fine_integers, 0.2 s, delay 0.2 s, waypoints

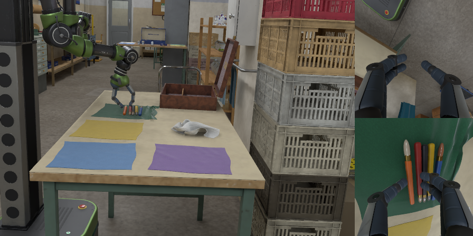R 404 6 886, 27 0 -96, 95 13 27, 26, tips 0 -22 146, 12 21 147, -12 21 147. L 62 583 1047, 12 -3 -99, -52 85 -9, 30, tips 0 24 146, 12 -23 147, -12 -23 147. Base. Camera 666 -1804 1286, -1 97 -25, 100 2 5
40414,634,88638,19298,21973,2668,2580,0,-2211,14553,1152,2078,14674,-1152,2079,14670,6243,58280,104695,-8280,29189,-935,3000,0,2416,14563,1152,-2270,14663,-1151,-2317,14685,0,0,0

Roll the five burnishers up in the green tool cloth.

39988,143,90263,18396,22272,2807,2668,0,-2208,14559,1151,2073,14700,-1152,2061,14691,6227,58275,104700,-8279,29186,-930,3017,0,2444,14558,1151,-2262,14656,-1151,-2327,14679,-2,-16,2
